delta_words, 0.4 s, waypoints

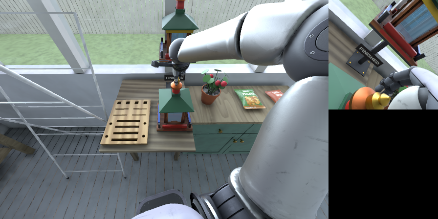R 59 346 455, 0 100 -1, 24 1 97, 29, tips 12 18 105, 20 60 105, 5 60 105, -8 34 55. Base. Head -15 51. Camera 1439, 0 78 63, 100 0 0

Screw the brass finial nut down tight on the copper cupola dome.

R right 0 ccw 51 close 1t500499500i500500500m500500500r500500500 B500500500
